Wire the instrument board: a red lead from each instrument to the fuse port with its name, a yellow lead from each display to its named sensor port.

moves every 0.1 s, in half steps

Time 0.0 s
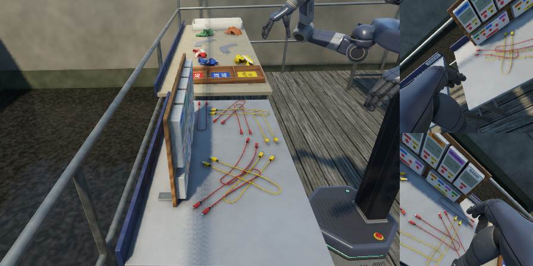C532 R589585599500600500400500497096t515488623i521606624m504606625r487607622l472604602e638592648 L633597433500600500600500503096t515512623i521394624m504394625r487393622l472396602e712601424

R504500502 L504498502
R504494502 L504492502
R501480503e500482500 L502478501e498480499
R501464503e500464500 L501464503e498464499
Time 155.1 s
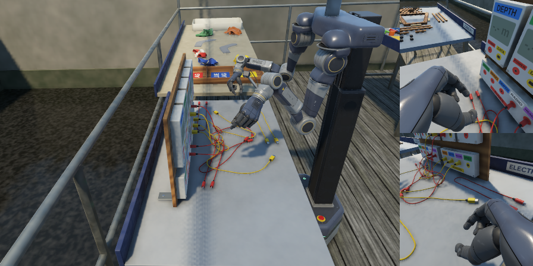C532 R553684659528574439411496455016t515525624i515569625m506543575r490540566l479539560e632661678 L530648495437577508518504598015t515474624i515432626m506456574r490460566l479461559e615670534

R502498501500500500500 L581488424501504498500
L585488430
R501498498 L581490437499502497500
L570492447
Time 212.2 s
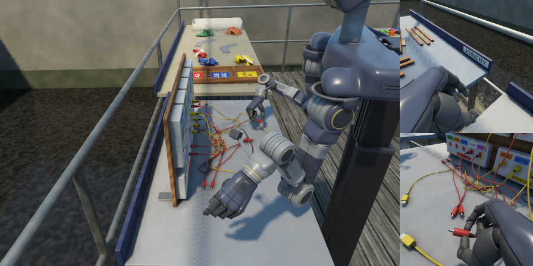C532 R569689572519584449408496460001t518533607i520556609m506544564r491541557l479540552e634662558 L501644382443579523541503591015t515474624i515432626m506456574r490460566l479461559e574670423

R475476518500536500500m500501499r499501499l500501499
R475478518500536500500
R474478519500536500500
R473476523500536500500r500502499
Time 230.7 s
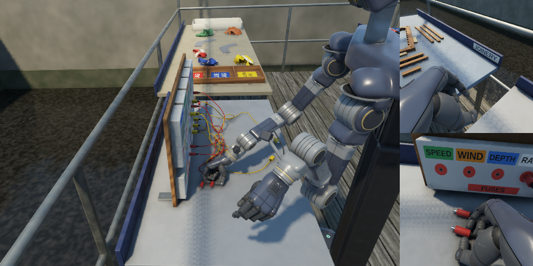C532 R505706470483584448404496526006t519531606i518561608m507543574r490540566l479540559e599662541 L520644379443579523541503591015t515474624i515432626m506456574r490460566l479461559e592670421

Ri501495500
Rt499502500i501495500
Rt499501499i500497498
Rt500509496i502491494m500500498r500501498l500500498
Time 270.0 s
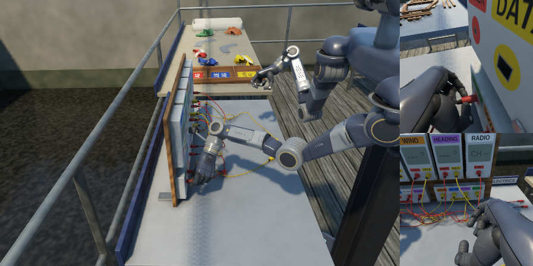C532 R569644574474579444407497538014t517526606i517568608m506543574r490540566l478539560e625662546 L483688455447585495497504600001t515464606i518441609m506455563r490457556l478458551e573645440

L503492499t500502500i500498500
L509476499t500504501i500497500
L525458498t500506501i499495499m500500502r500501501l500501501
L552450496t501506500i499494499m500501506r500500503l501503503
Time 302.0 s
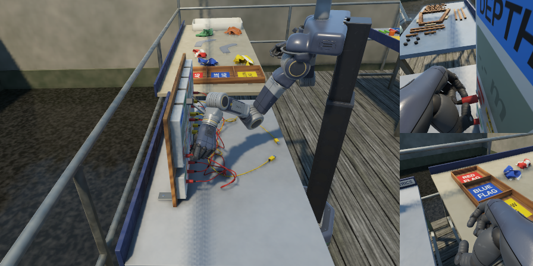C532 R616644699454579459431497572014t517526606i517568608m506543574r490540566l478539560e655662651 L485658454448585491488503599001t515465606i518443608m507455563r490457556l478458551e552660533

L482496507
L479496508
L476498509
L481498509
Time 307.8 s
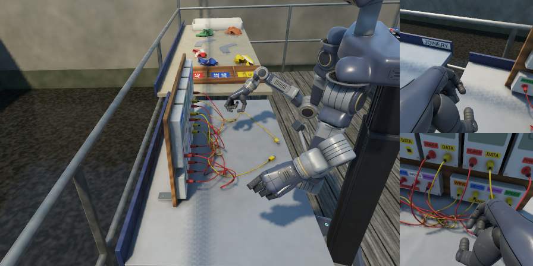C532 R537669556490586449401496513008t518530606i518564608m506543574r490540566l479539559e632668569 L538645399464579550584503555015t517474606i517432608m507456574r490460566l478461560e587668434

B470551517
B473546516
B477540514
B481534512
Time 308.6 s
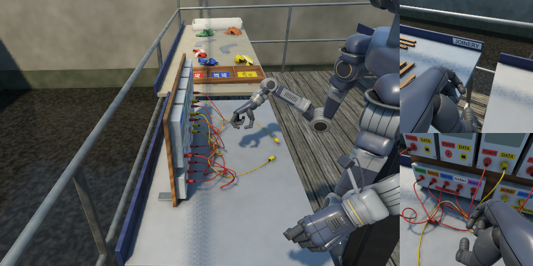C532 R541669519494586449400496506008t518530606i518564608m506543574r490540566l479539559e635668535 L551645363461579548580503560015t517474606i517432608m507456574r490460566l478461560e600668397

hold
hold
hold
hold
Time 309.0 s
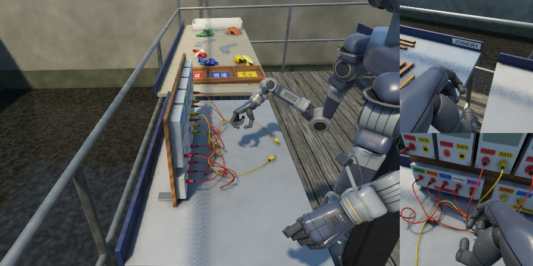C532 R540669520494586449400497507008t518530606i518564608m506543574r490540566l479539559e635668536 L551645364461579548580503560015t517474606i517432608m507456574r490460566l478461560e600668398

hold
hold
hold
R468490497
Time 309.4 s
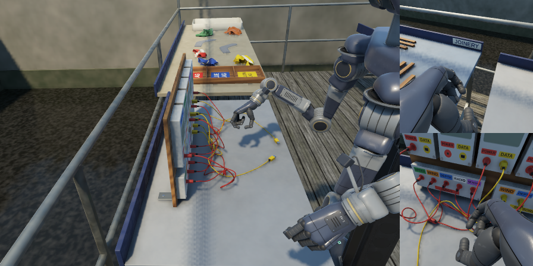C532 R540669519494586449400497507008t518530606i518564608m506543574r490540566l479539559e635668535 L551645363461579548580503560015t517474606i517432608m507456574r490460566l478461560e600668397

R436482492
R425492487
R429516487
R450556490499502502500
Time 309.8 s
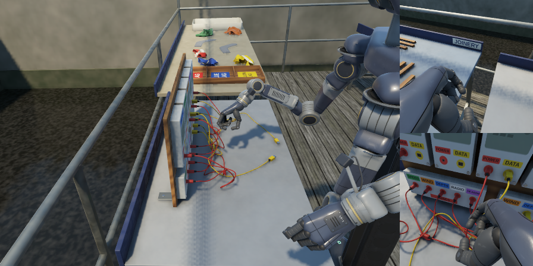C532 R524670517494586449400497506008t518530606i518564608m506544574r490540566l479539559e624663543 L551645364461579548580503560015t517474606i517432608m507456574r490460566l478461560e600668397

R471590492
R484600487
R489592480
R493570475
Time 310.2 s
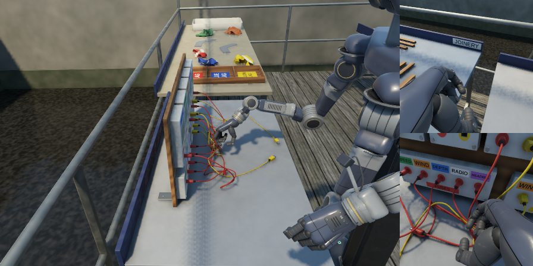C532 R520690514494585448400497507008t518530606i518564608m506544574r490540566l479539559e625665538 L551645363461579548580503560015t517474606i517432608m507456574r490460566l478461560e600668397

R498548475
R502524486
hold
hold
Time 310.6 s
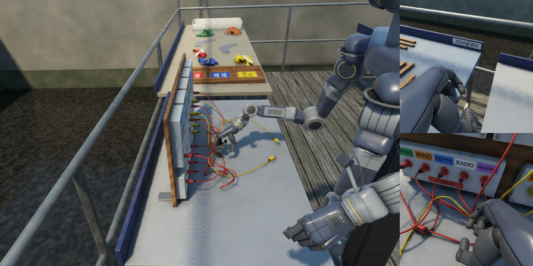C532 R520695511493586449400496507008t518530606i518564608m506544574r490540566l479539559e626666536 L551645363461579548580503560015t517474606i517432608m507456574r490460566l478461560e600668397

hold
R499514482
R497532466e500500496
R499542467e500502496
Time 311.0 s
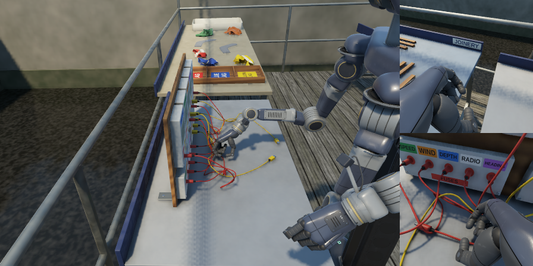C532 R519700506493586449400496507008t518530606i518564608m506544574r490540566l479539559e626666535 L551645363461579548580503560015t517474606i517432608m507456574r490460566l478461560e600668397

R501540478
R503534488
R502524494
R503512499
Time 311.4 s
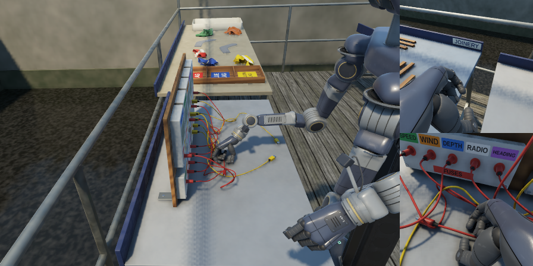C532 R519706504493586449400496507008t518530606i518564608m506544574r490540566l479539559e627667534 L551645363461579548580503560015t517474606i517432608m507456574r490460566l478461560e600668397

hold
R503506497
hold
R503504497t500504500i500496500
R503498497t500505500i500495500
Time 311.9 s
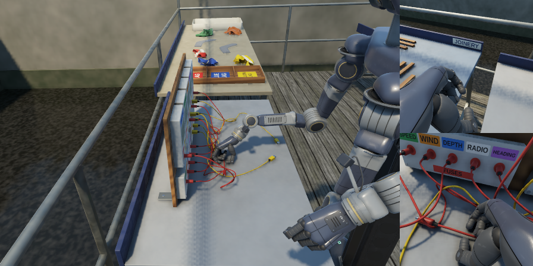C532 R519706504492586450400495507007t518531606i518563608m506543574r490540566l479539559e627667534 L551645363461579548580503560015t517474606i517432608m507456574r490460566l478461560e600668397

R503492497i501495500
R503494499i501495500
Ri501495500
Rt500501500i500495500
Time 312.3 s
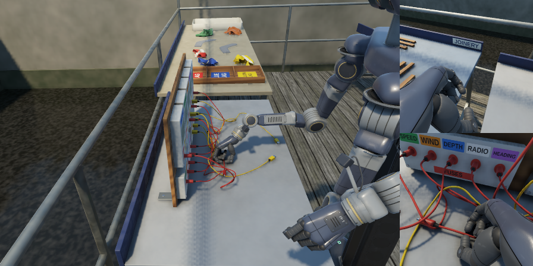C532 R519705504493586449400496507000t518535606i519556608m506543574r490540566l479539560e626667534 L551645363461579548580503560015t517474606i517432608m507456574r490460566l478461560e600668397

Rt500502501i500495500
R502504501t500503500i501495499
R504510502t500504500i501495499
R508510512t500504499i501495498
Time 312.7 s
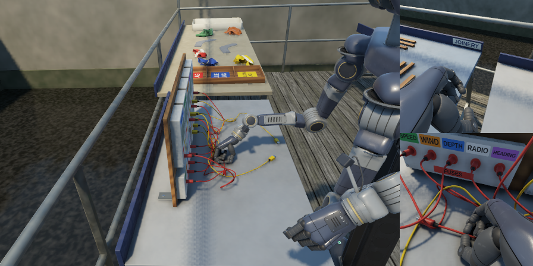C532 R519706504493586449400496507000t518537607i520552609m506543574r490540566l479539559e627667534 L551645363461579548580503560015t517474606i517432608m507456574r490460566l478461560e600668397

R512506523t499505499
R515506530t500505497i501495496
R514506532t501513492i502488491m500500497r500500498l500500498
R516506535t503520486i504481485r500500497
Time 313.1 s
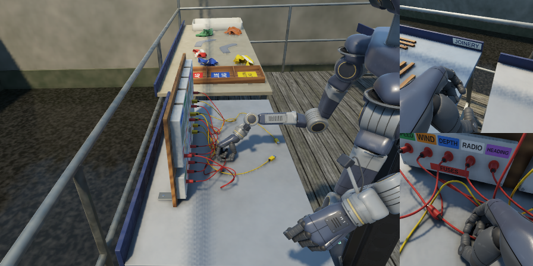C532 R521706509493586449400496507000t518538607i520551608m506544573r490540565l479539559e629668534 L551645363461579548580503560015t517474606i517432608m507456574r490460566l478461560e600668397

R516504535t503521485i504480484m500500497r500500497l500500497
R522504531i504481485m500500497r500500497
R526504526m500500497r500500497l500501498
R529504523m500500497r500500497l500501498
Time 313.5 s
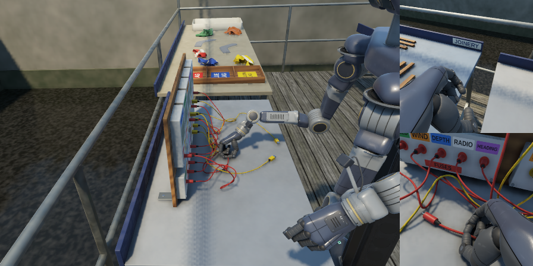C532 R525706515493586449400496507000t517540606i520549607m506544569r490540561l479540556e632668533 L551645363461579548580503560015t517474606i517432608m507456574r490460566l478461560e600668397

R529504523t503520486m500500497r500500497l500501498
R529504523m500500497l500501498
R530504522i504482485m500500497r500501497l500501498
R532504516t504521486m500500497l500501498
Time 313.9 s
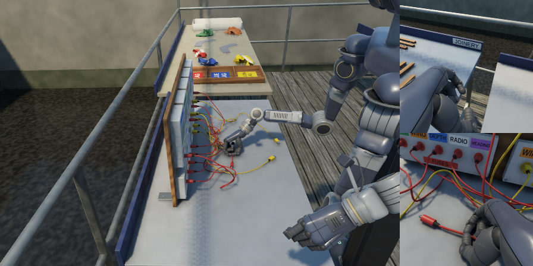C532 R530706519493586449400496507000t517540606i520549607m506544565r490540558l479541553e636670530 L551645363461579548580503560015t517474606i517432608m507456574r490460566l478461560e600668397

R532504512m500501498
R534504508r499501499l500500498
R536504507m500501499
R535504509r500501499l500500499
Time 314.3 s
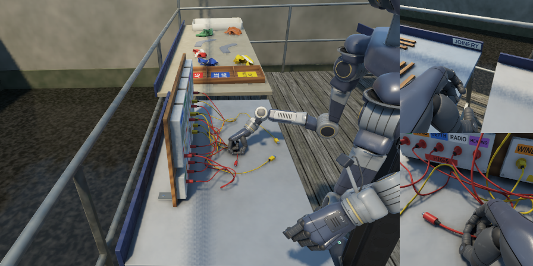C532 R537706521493586449400496507000t517540606i520549607m506545563r490541557l478542551e640671525 L551645363461579548580503560015t517474606i517432608m507456574r490460566l478461560e600668397

R533504510r500502499
R532504507
R530504506
R522504505
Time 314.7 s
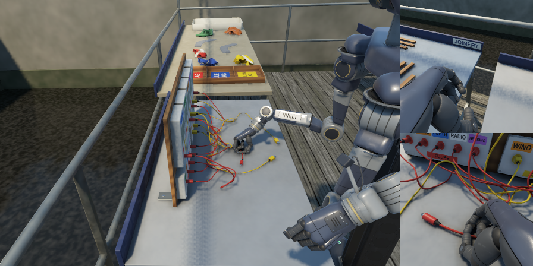C532 R543706522493586449400496507000t517540606i520549607m506545563r490543556l478542551e644672520 L551645363461579548580503560015t517474606i517432608m507456574r490460566l478461560e600668397

hold
hold
hold
hold
hold
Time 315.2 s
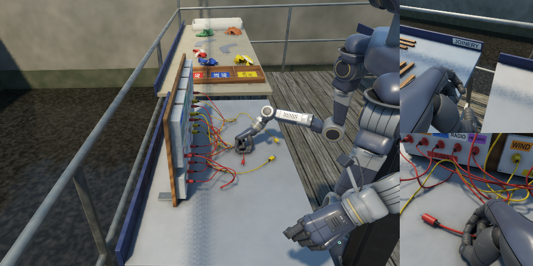C532 R544706523493586449400496507000t517540606i520549607m506545563r490543556l478542551e644672520 L551645363461579548580503560015t517474606i517432608m507456574r490460566l478461560e600668397

R504482502t503520487i504482486
R504456500500502500500t502511493i502492492m500499503r500498502l500499501
R506432492498510499500t501497498i499507498m500499504r500496505l501498505
R508426482496518500500t501489500i498516500m500500507r500499506
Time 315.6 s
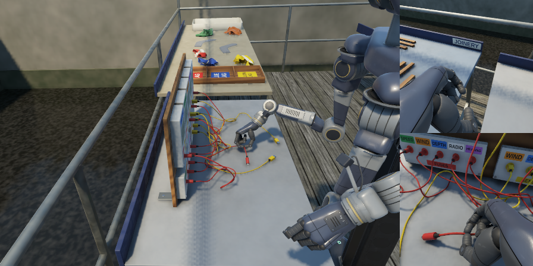C532 R544696522491585448401497512000t516538605i519554606m506544566r490540560l479540554e644672519 L551645364461579548580503560015t517474606i517432608m507456574r490460566l478461560e600668397

R509450469496522500500t502488501i498516501m500500505r500499505l500499507
R507482459496522500500l500499504
R501510461497514501500t500497501i500503501m500499505r500500502
R497526472r500500502l500500501
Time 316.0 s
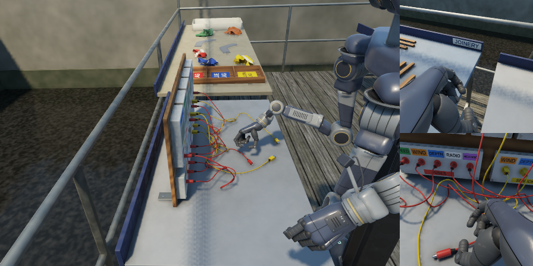C532 R545693513484584448403497525013t518527607i518567608m506543572r490540564l479539559e649672511 L551645363461579548580503560015t517474606i517432608m507456574r490460566l478461560e600668397

R497522486i500499500m500500503r500500502
Rr500500502
hold
hold
R504500500500494500500t500500499
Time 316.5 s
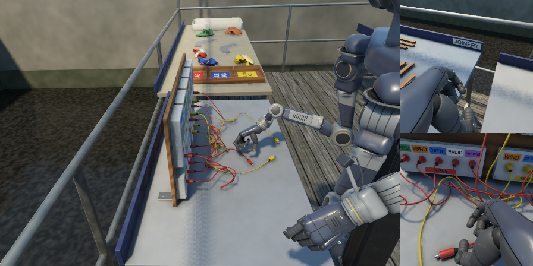C532 R544695512484584448403497525012t518527607i517566608m506543574r490540566l478539559e650671510 L551645363461579548580503560015t517474606i517432608m507456574r490460566l478461560e600668397

R506504496500484500500
R507506494499476502500
R506506492499470502500
R507506490500468500500
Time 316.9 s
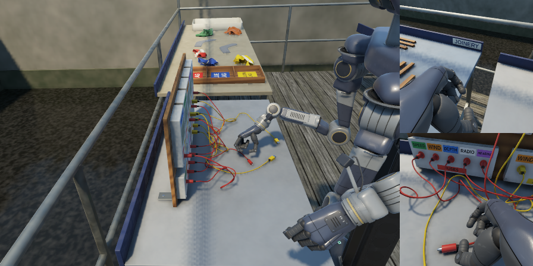C532 R545696511492584446400496508012t518527606i517566608m506543574r490540566l478539559e647672514 L551645363461579548580503560015t517474606i517432608m507456574r490460566l478461560e600668397

R509508489500466500500
R509508489500466500500
R509506489500466500500e478496545
R507506490500470500500e481494544
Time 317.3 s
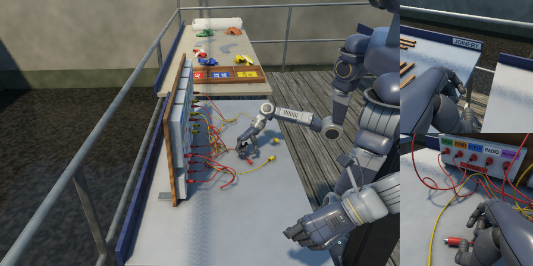C532 R548698508507584446402496482012t518527606i517566608m506543574r490540566l478539559e642671523 L551645363461579548580503560015t517474606i517432608m507456574r490460566l478461560e600668397

R508506492500474500500
R506504492500478500500
R505508493500484500500
R506530492
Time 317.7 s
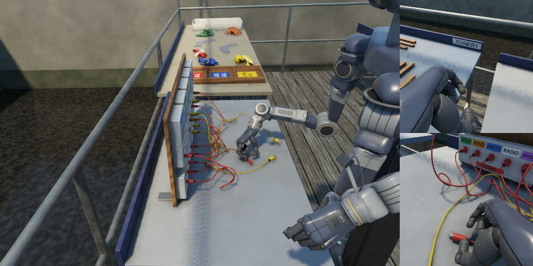C532 R549700507516584448406497466012t518527606i517566608m506543574r490540566l478539559e639670529 L551645363461579548580503560015t517474606i517432608m507456574r490460566l478461560e600668397

R506546492
R505534493
R503512499500500500500
Rt499500501
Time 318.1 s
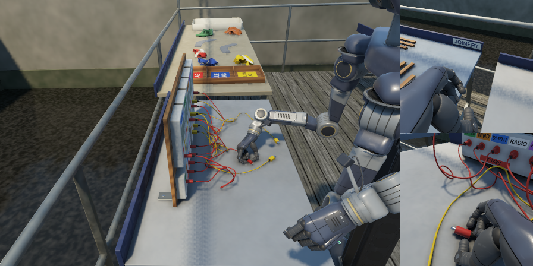C532 R549706505516584448406497466012t518528605i517566608m506543574r490540566l478539559e640670527 L551645363461579548580503560015t517474606i517432608m507456574r490460566l478461560e600668397

hold
Rt499503501i500496500
Rt499504501i500495500
Rt499504501i500495500
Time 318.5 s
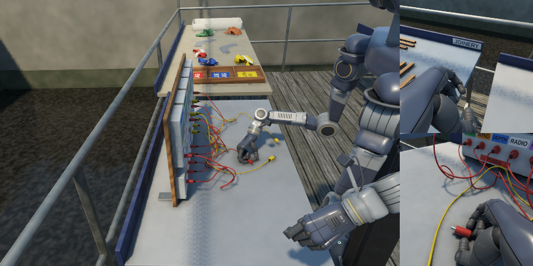C532 R549706505516584448406497465008t519530606i518563608m506543574r490540566l478539559e639670527 L551645363461579548580503560015t517474606i517432608m507456574r490460566l478461560e600668397

Ri501495500
Rt499502500i501495500
Rt499502500i501495500
Rt499503500i500497500
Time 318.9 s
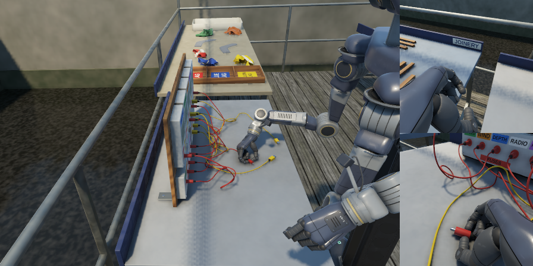C532 R549706505516584448406497465004t519532606i519558608m506543574r490540566l478539559e639670527 L551645363461579548580503560015t517474606i517432608m507456574r490460566l478461560e600668397

Rt499503499i500496498
Rt500510496i502490495m500500497r500500498l501500498
Rt500516492i503485490r500500497
R502498501t501517492i503484490m500500497r500500497l501501497
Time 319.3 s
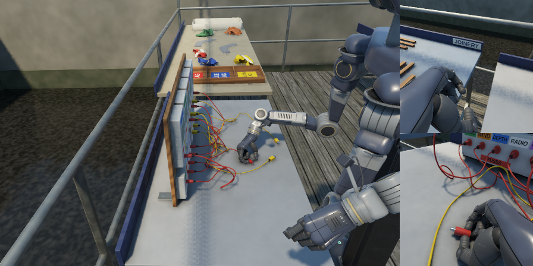C532 R549706505516584448406497465001t519534605i520556607m506544571r490540564l479539558e640670527 L551645363461579548580503560015t517474606i517432608m507456574r490460566l478461560e600668397

R502478501t501517492m500500497r500500497
R497452501499502502500t501515493i502485492m500500497r500500497l501500498
R482426501499510502500t501510495i502489494m500500497r500500497l500500498
R465410500500518500500t500507497i501492496m500500497r500500497l500500498
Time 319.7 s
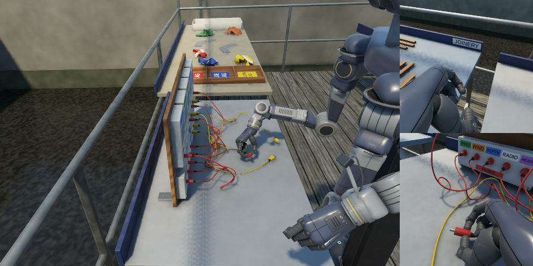C532 R546694505513584447405496470001t518534606i522556608m506544568r490540560l479540555e638670528 L551645363461579548580503560015t517474606i517432608m507456574r490460566l478461560e600668397

R452406499500526500500m500500497l500500498
R444410500500530500500m500500497r500501497l500501498
R439412500500532500500i501491495m500500497l500501498
R438412497499534502500e449476539
